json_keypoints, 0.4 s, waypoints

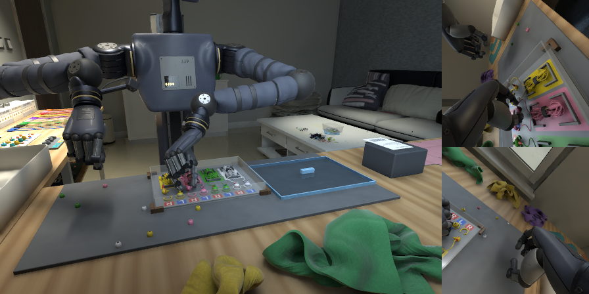R 505 -242 105, 0 0 -100, 100 0 0, 11, tips 17 29 106, 17 66 108, 6 43 74, -10 40 66, -21 39 60. L 494 -51 29, 44 15 -88, -31 95 0, 8, tips 15 -31 125, 15 -64 126, 7 -44 68, -10 -41 60, -22 -40 55. Base. Camera 1110 -147 324, -91 28 -30, 29 96 -2
{"right": {"points": [504.3, -242.1, 224.6, 489.3, -242.1, 104.6, 520.1, -242.1, 104.7], "thumb": [17.4, 28.5, 106.1], "index": [17.4, 65.5, 108.1], "middle": [6.5, 43.2, 74.4], "ring": [-9.6, 40.3, 66.4], "little": [-21.2, 39.0, 59.8]}, "left": {"points": [441.2, -68.6, 135.6, 489.9, -37.8, 29.4, 498.7, -64.5, 29.4], "thumb": [15.0, -30.6, 124.5], "index": [15.4, -63.6, 125.7], "middle": [6.6, -44.0, 67.9], "ring": [-9.7, -40.6, 60.3], "little": [-21.7, -40.3, 54.8]}, "base": [0.0, 0.0, 0.000]}

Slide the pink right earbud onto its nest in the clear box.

{"right": {"points": [504.1, -241.9, 224.7, 489.0, -241.9, 104.6, 520.0, -241.9, 104.7], "thumb": [17.2, 29.0, 105.8], "index": [17.1, 65.3, 107.9], "middle": [6.4, 43.3, 74.8], "ring": [-9.6, 40.3, 66.5], "little": [-20.9, 39.0, 60.2]}, "left": {"points": [455.9, -63.9, 181.1, 489.1, -35.3, 68.4, 501.4, -62.4, 69.1], "thumb": [15.1, -29.4, 124.5], "index": [15.3, -64.9, 125.7], "middle": [6.6, -43.0, 71.7], "ring": [-9.6, -41.0, 64.0], "little": [-21.8, -40.0, 57.4]}, "base": [0.1, 0.0, 0.000]}
